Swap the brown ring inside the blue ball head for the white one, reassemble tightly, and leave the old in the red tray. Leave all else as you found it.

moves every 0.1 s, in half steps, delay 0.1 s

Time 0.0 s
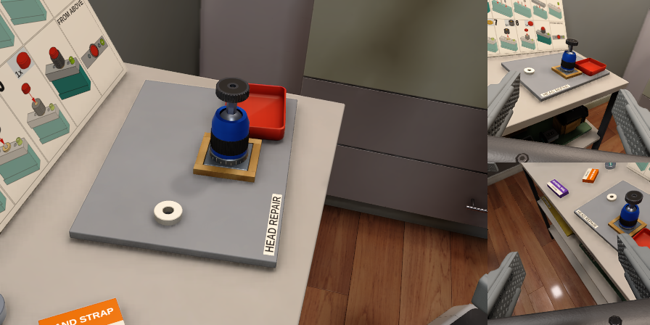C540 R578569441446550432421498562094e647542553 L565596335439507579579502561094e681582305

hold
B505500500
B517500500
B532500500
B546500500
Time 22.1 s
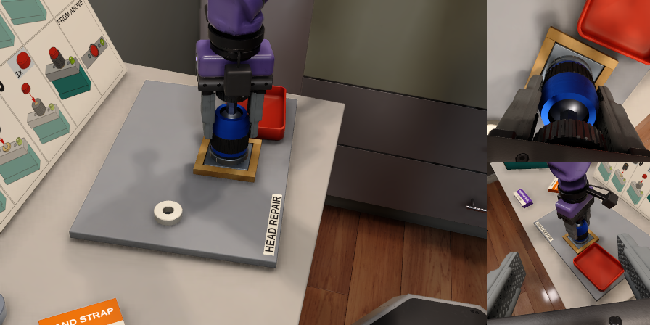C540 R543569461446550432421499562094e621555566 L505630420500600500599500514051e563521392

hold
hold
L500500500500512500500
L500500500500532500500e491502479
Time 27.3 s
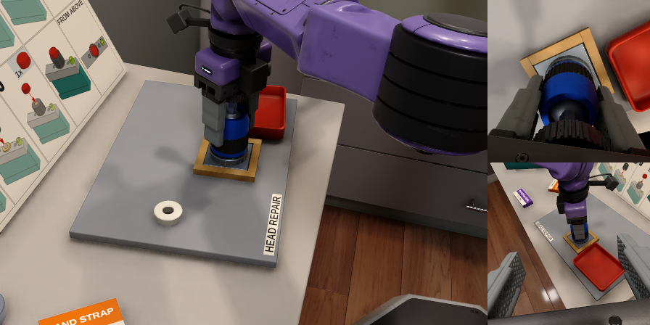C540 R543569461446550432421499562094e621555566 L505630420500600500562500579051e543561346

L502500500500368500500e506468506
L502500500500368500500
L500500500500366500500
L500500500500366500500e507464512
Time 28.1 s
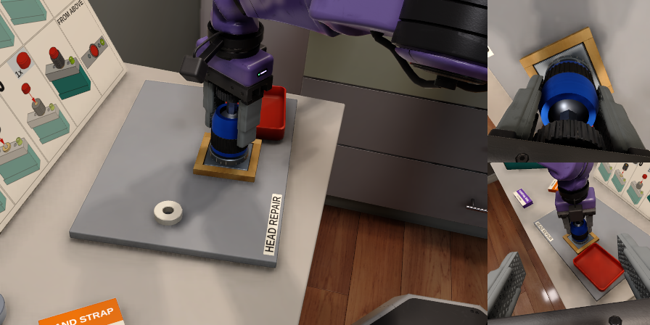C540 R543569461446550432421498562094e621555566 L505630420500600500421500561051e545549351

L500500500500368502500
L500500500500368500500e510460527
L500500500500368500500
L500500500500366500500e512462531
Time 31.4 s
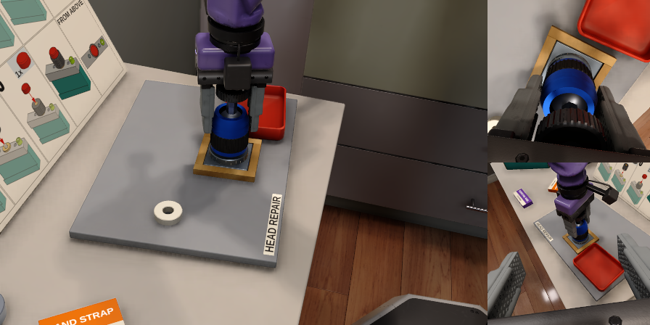C540 R543569461446550432421499562094e621555566 L505627420500600500599500514053e564520390

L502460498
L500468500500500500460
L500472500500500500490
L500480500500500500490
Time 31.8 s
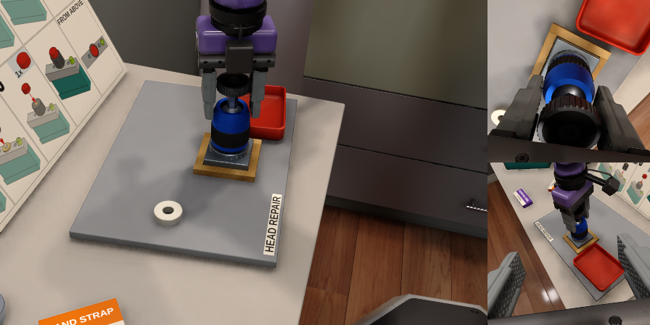C540 R543569461446550432421499562094e621555566 L505621420500600500599500514051e567517389

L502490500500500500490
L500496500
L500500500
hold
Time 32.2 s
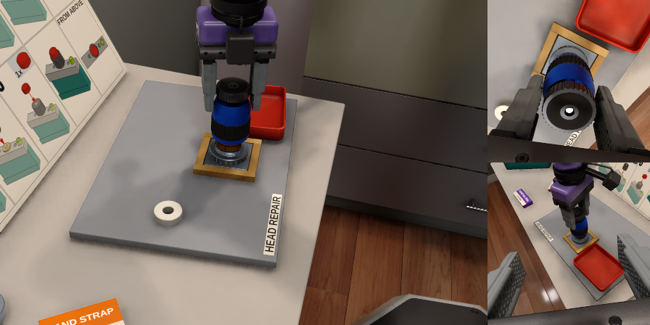C540 R543569461446550432421499562094e621555566 L505618420500600500599500514051e567516388

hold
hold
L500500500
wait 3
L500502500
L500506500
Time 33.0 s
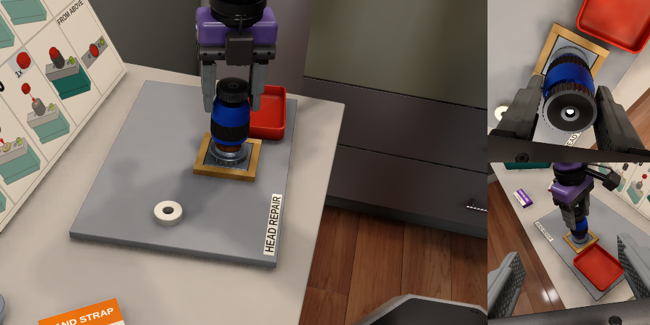C540 R543569461446550432421499562094e621555566 L505619420500600500599500514051e567516388

L500512500
L502516498
L502520498
L500518500
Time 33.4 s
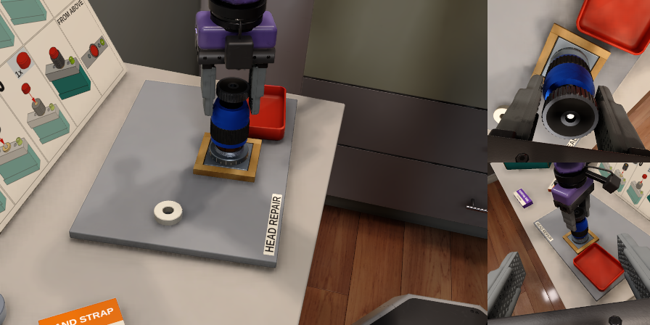C540 R543569461446550432421499562094e621555566 L505620420500600500599500514051e567517389

L500514500
L500508500
hold
hold
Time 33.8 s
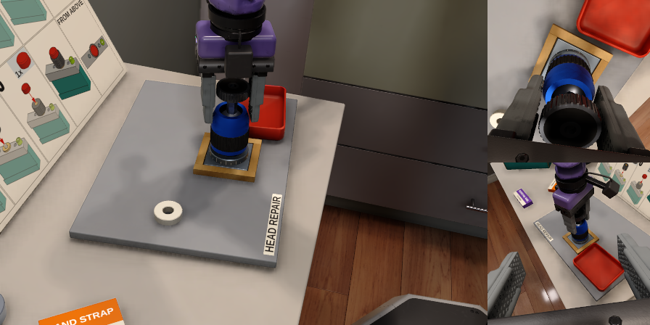C540 R543569461446550432421499562094e621555566 L505623420500600500599500514051e566518389

hold
L500500500500500500513
hold
hold
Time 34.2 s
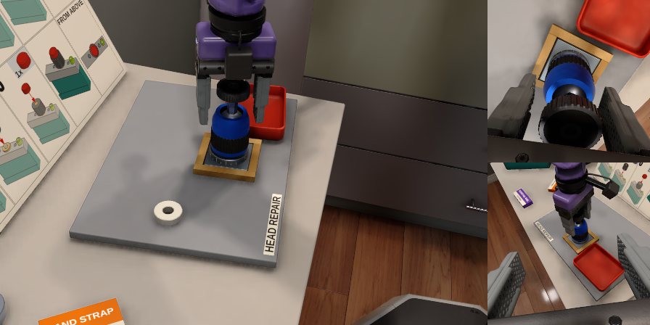C540 R543569461446550432421499562094e621555566 L505624420500600500599500514064e565518389

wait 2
L500502500
L500506500
L500514500
L500520500
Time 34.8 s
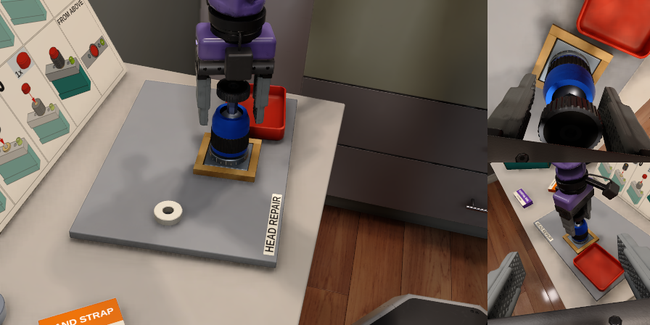C540 R543569461446550432421499562094e621555566 L505624420500600500599500514064e565518390

L500524500
L500524498e486510499
L500520500
L502516500
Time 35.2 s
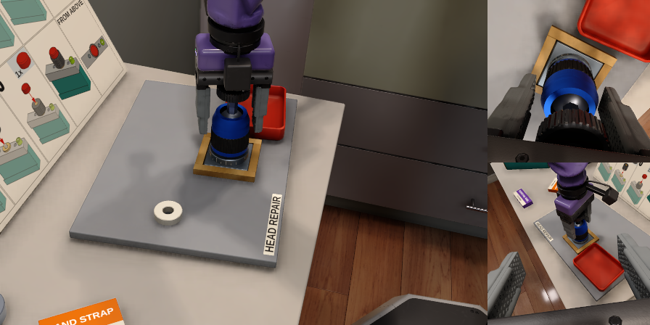C540 R543569461446550432421499562094e621555566 L505628420500600500599500514064e564520390

hold
hold
hold
L500500500500500500460
L498500500500500500460
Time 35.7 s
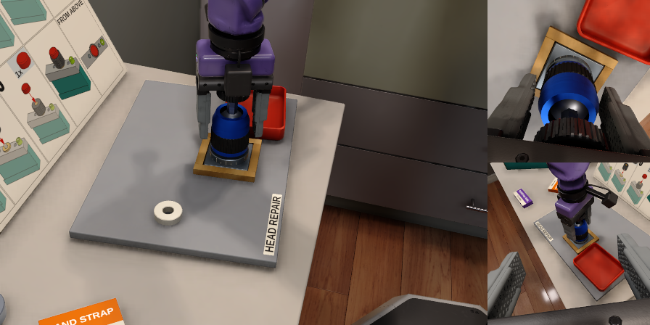C540 R543569461446550432421499562094e621555566 L505630420500600500599500514064e563521390

L498500500500500500460
L500500500500500500490
L500500500500500500490
L500500500500500500490
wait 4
L500494500
L500486500
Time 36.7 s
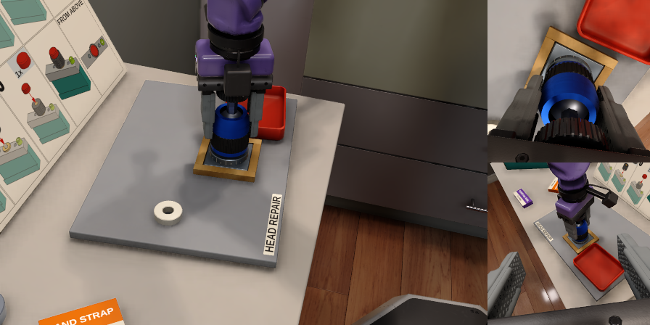C540 R543569461446550432421499562094e621555566 L505630420500600500599500514051e562521390

L500472500
L500458500
L500450500
L502448500
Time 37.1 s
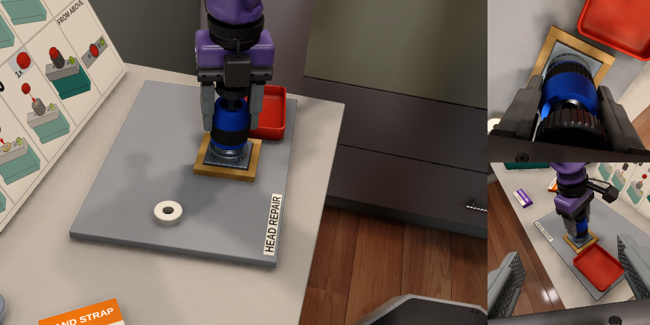C540 R543569461446550432421499562094e621555566 L505625420500600500599500514051e564519390

L500460500
L500474498
hold
L500494500
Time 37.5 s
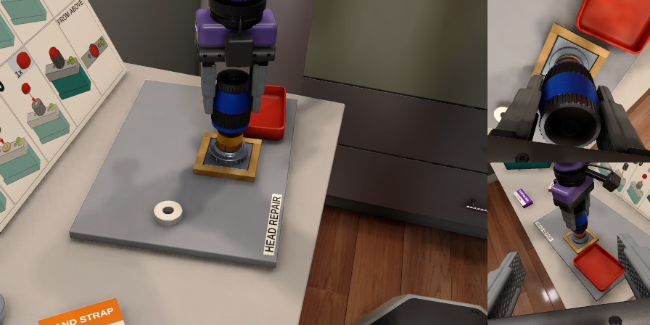C540 R543569461446550432421499562094e621555566 L505619420500600500599500514051e567517388

hold
hold
hold
L498498500500510500500
L494498502500524500500
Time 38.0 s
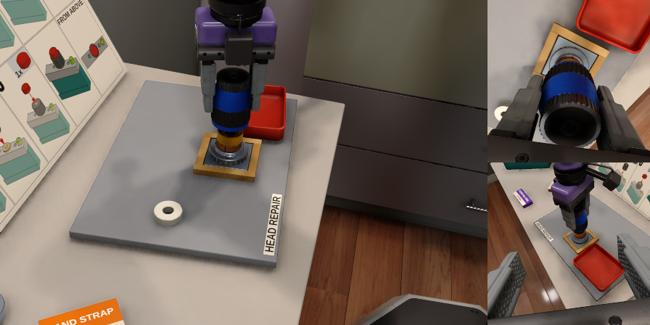C540 R543569461446550432421499562094e621555566 L505619420500600500599500514051e567516388

L484500503500550500500
L476502504500576502500e468520468
L466502506500600502500e457528457
L461502508500616500500
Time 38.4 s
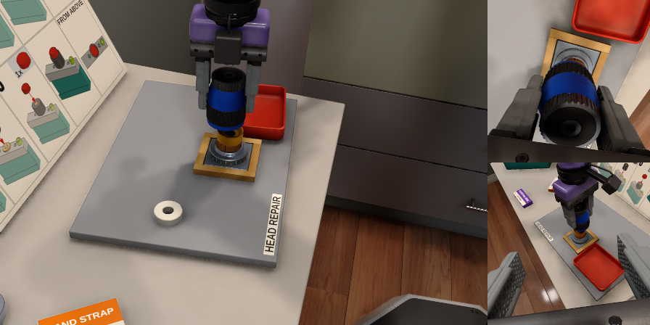C540 R543569461446550432421499562094e621555566 L503619420500600500599500489051e564518386

L459502507500624500500
L457502507500628500500
L457502509502630500500e454550461
L457502509502630500500e454554463
